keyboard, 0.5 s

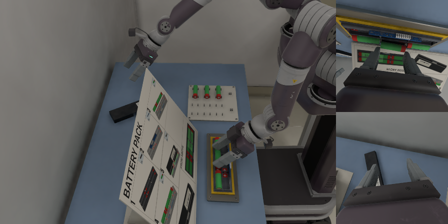R -174 779 1025, -65 73 -23, -33 0 94, 78. L 126 839 658, -68 73 1, -7 -5 -100, 64. Camera 896, -3 70 71, 100 4 0

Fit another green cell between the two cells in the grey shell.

L> a1 f4 s2 i1 x9
